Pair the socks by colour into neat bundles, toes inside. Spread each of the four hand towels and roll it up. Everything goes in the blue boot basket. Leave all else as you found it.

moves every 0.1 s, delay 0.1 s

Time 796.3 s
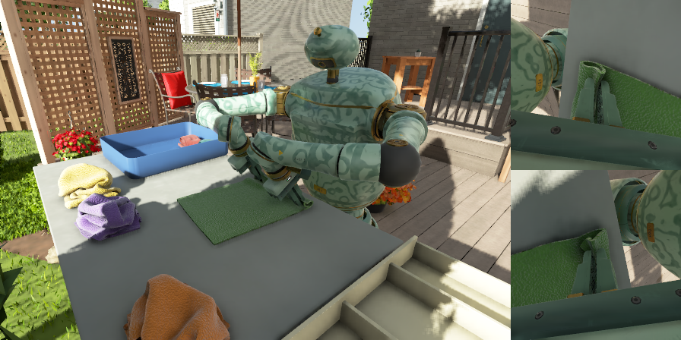C523 R509600476542584534570446548004e457556524 L533604436548583529434556450007e570553383

R508499504
R495505498501500498500
R488507495502500497500
R487507494
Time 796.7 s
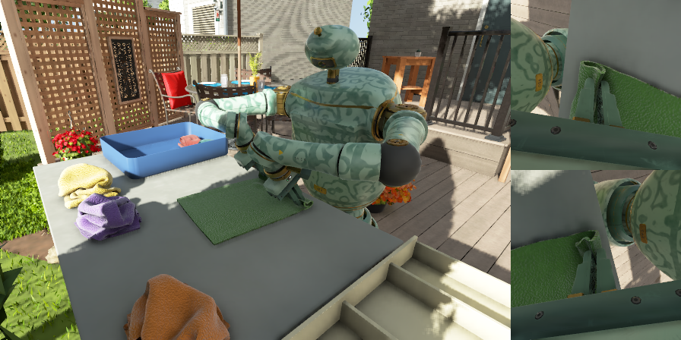C523 R510600477544583535569444547004e457557524 L533604436548583529434556450007e570553383

R488506494
R490505495500500500500
R494503497
hold
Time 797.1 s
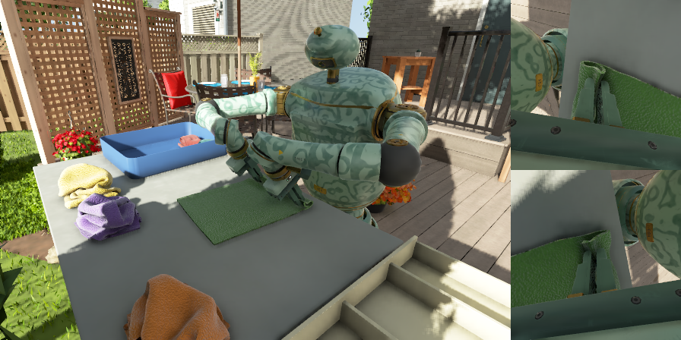C523 R505603474545582535568443546005e457557523 L533604436548583529434556449007e570553383

hold
hold
R502500501499500501500 L502499502
R504500502499500501510 L502499502501499500503
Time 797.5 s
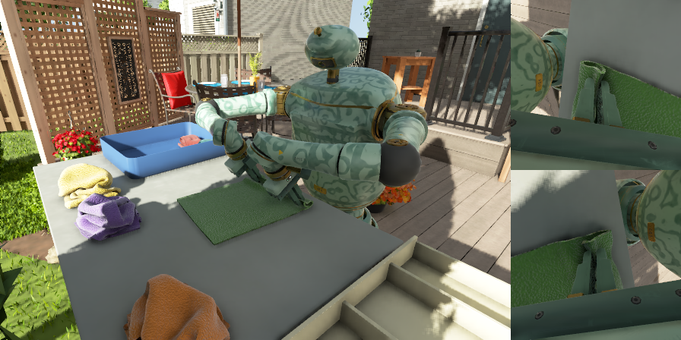C523 R505603474544583535568444547005e457557523 L533604437548583529434556450007e570553383

R502499501500500501505 L500498500
R498498499500501500504 L498498499500500500509
R497497498 L497498498
R497497498500500500509 L497497498500500500509
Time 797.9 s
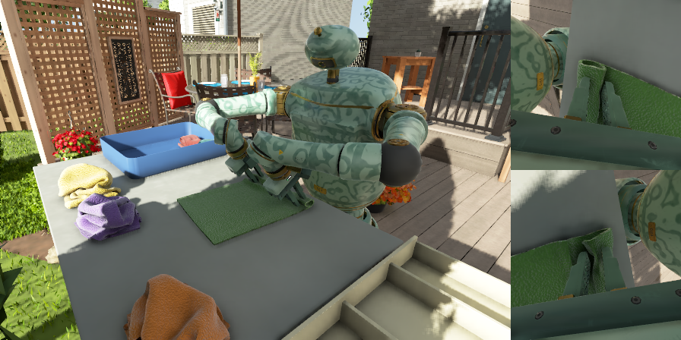C523 R505602474544583534569444546018e457556523 L533604436548582529435556449018e570552383

R497498498 L497497497
R496497497499500501508 L496497497499500502508
R493491495495500506500 L493491496495500507500
R492485494492499512503 L492485495491501512503
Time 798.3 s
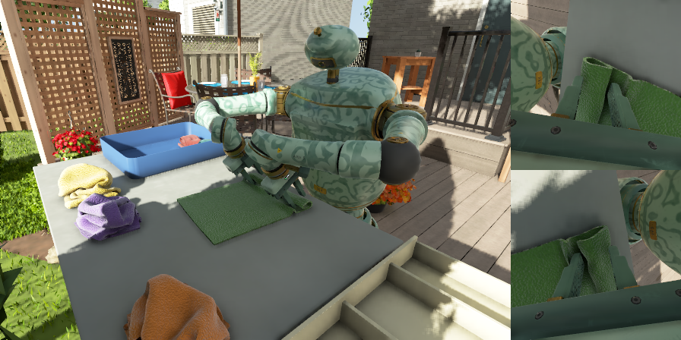C523 R502600472541586532571449548035e457554523 L530602434544586527432552448035e570550383

R498488498491498514500 L498488499490501513500
R504494503490498513503 L503494503490501512503
R507497504490498512500 L505496505490501512500
R507496504491498512503 L505496506490501512503
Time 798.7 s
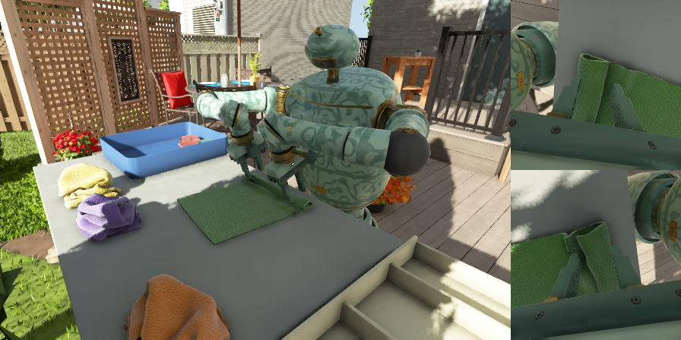C523 R503597472522596519578471556041e457549525 L530598435527595512423529443041e573546382

R508496504491497512500 L506496505490501511500
R507496504491497512503 L506496505490501511503
R507496504491498512500 L505496505490501511500
R507495504491498512503 L505495505490502512503
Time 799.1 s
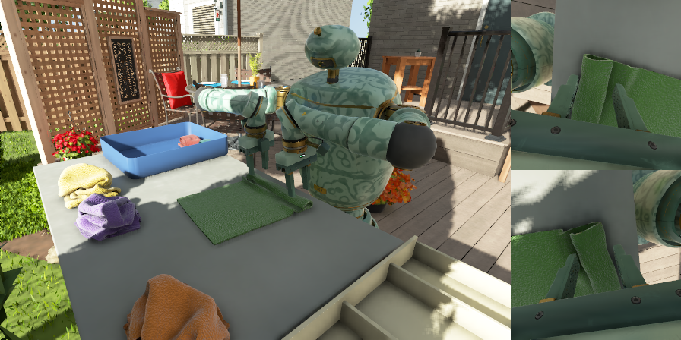C523 R506596474502600506579495562047e457545525 L532596437510599497419506441047e574542382

R507495504491498512500 L505495505490502512500
R507496504492498511500 L505496505491501510500
R504497503495498507500 L504497504494500506500
hold
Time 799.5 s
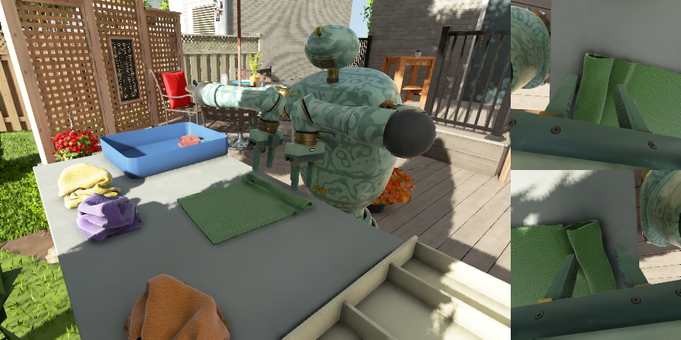C523 R508594475487599494576514563050e458541523 L534595439495599484419486443050e573537383

hold
L500500500
R501501500500500500497 L500501500500500501494
R498510497500501502500 L500510500500501503500
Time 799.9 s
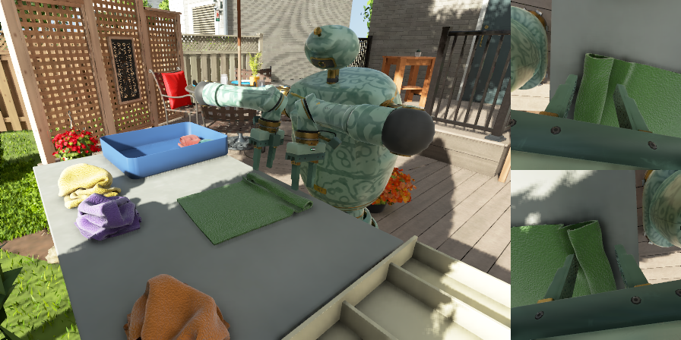C523 R508594475487599494576514564048e458541523 L534595439494598484419486443044e573537383

R496519494499502503500 L500520501500501505500
R497519495 L500520500e500522497
R499515499 L500515500
R501513501 L500512501
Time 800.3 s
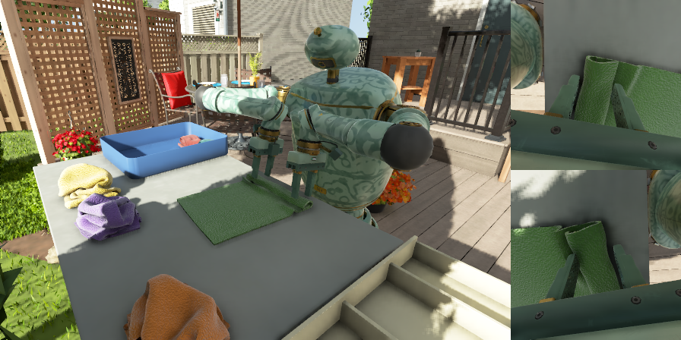C523 R507602473484599494577516562047e458545521 L534603439490598484419482444044e573545382

R501512501500500500494 L501512501500500500494
R499507500499500501500 L500507500499500501500
R498502499498500502494 L499502499499500502494
R498500499498500503500 L498500499499500503500
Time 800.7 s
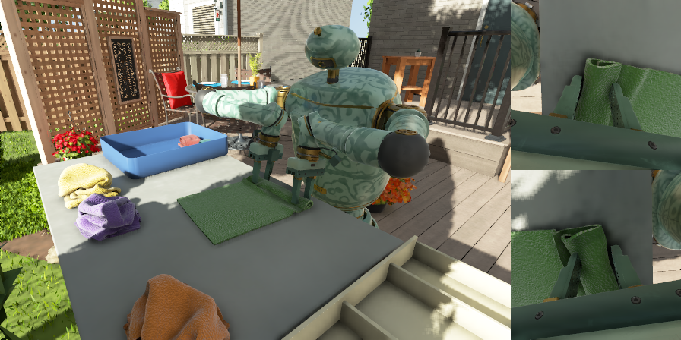C523 R507605473483598492576519562035e458546521 L534606439488598483419480444033e572548382

R498501499499500503492 L498500498498501503494
R498501498499500502500 L498500498498501502500
R498500499498500502496 L498500499498500502495
R497500498498500502500 L498500499
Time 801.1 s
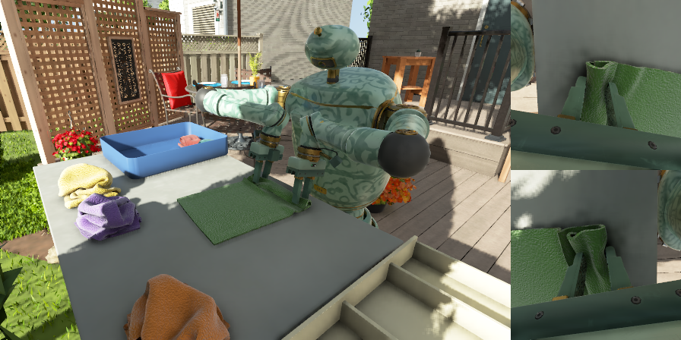C523 R506605473479597489576523561023e458546520 L533606438484597480420476445022e572547382

R497500499499500502495 L499500499499500502496
R498500499 L498500499
R498500499500500501493 L499499499499500501494
R498500499499500501500 L498499499499500501500
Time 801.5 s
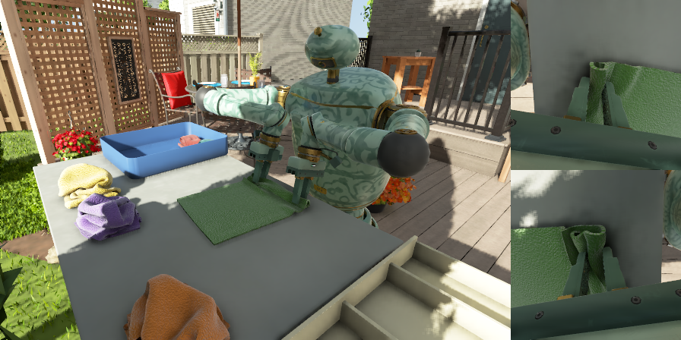C523 R505605472477597488575525561015e459545520 L532606438482596479420473446015e572547382

R498501499499500501500 L498500499499500501500
R498501499500500501493
R499501500500500500493
L500500500500500500494
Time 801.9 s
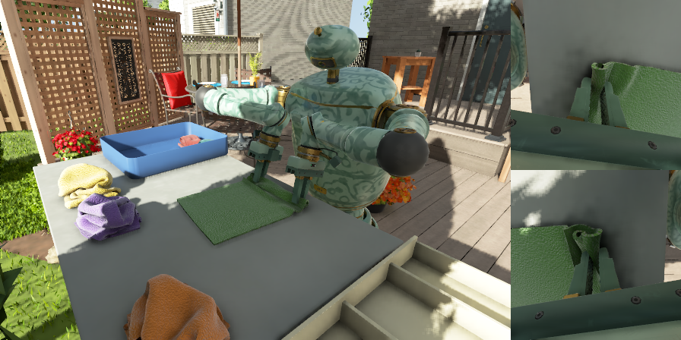C523 R505604472476596487574527561010e459544520 L532606437481596478421472446015e572547383

R499501500
R499501500500500500496 L500500499500500500494
R499501499
L499499500
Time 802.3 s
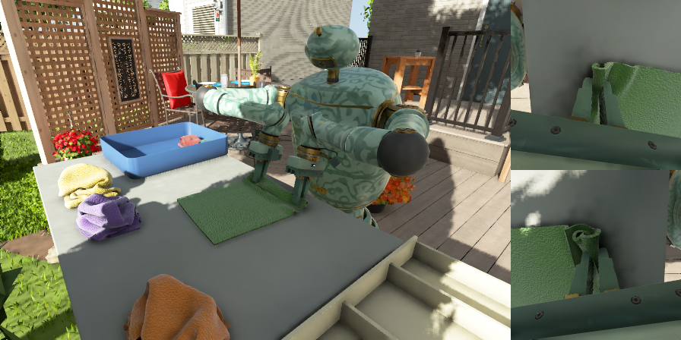C523 R504604471476596487574527561009e459544520 L532606437481596478421472446011e572547382

hold
L500500500
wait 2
R505500504501502499500 L502498501501501499500
R511498508501503497500 L504495503502502497500
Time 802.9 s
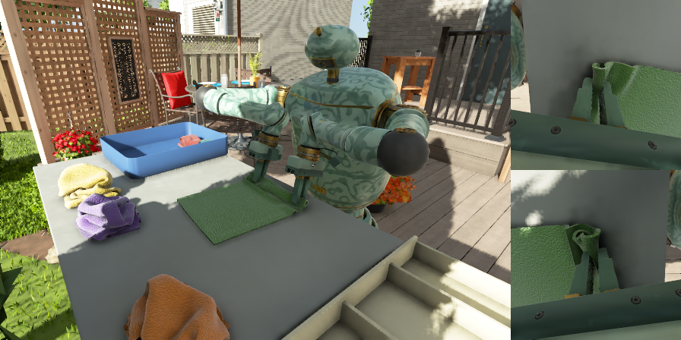C523 R504604472476596488575526561009e459544519 L531605437482596478421472446011e572547382

R514497509502504496500 L505494504503502496500
R513496509502504496500 L504494504503502496500
R508495505503502494500 L502494502504501495500
R502493501505501492500 L500493500505500493500
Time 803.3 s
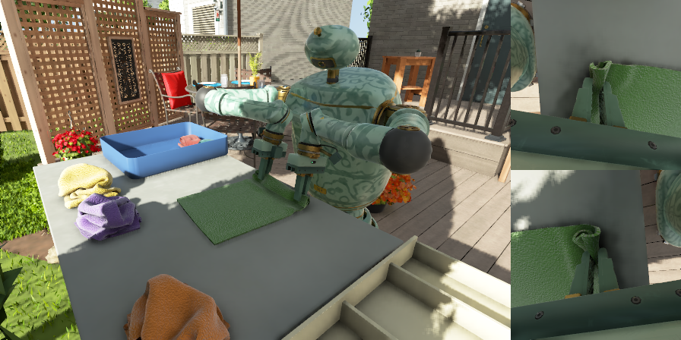C523 R510603475481598491579520558008e459546519 L533603439487598483417480447011e573545382

R498492500506501492500 L499492499505499492500
R498492499506500492500 L499492499506499492500
R497493498506500491500 L497493499506499491500
R496495498506501491500 L496495498506499491500
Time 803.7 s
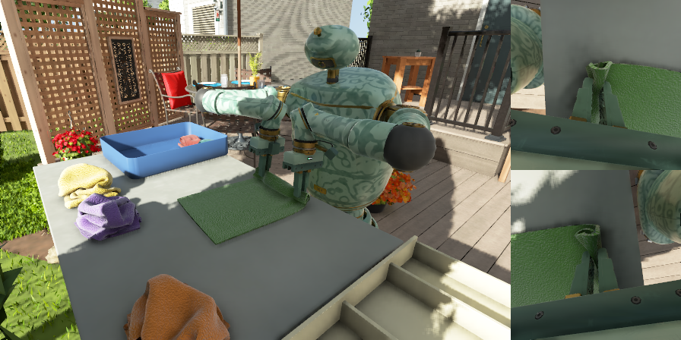C523 R509599475493600500581505558008e458547522 L533600438499600491416494445011e574543382

R495495497505501491500 L495495497506499491500e498503501
R495495496505500491500 L495495496506499491500
R494498496506500491500 L495498497506499491500
R494501497506501491500 L495502497506500491500
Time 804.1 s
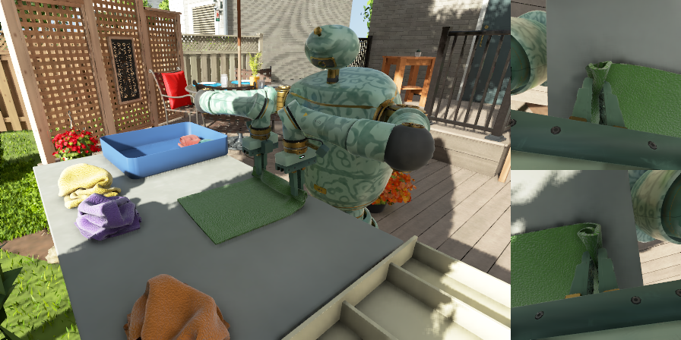C523 R507597473507599509581489557008e457548524 L530598437513599501418511444011e573544382

R494503497506501491500 L495503496506500491500
R494503497506500491500 L495502496506499491500
R495504497506500491500 L495503497506499492500
R496505498506501492500 L496504498505499492500
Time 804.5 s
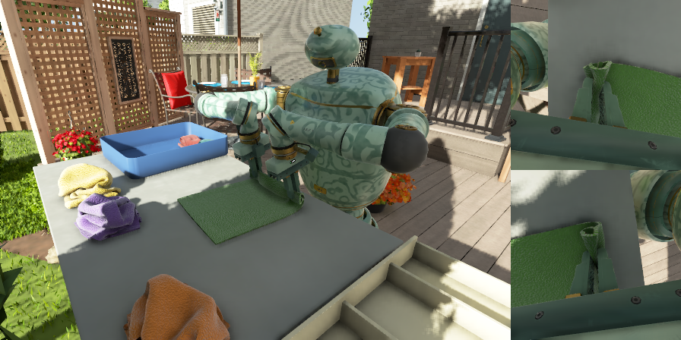C523 R504599471521596518579472555008e457551524 L528599435527596510421528446011e570546383

R496505498506501492500 L496505498505499492500
R496505497505500491500 L496505497506499491500
R495506496506500489500 L495506496508499489500
R495506497508501489500 L495506496508499489500
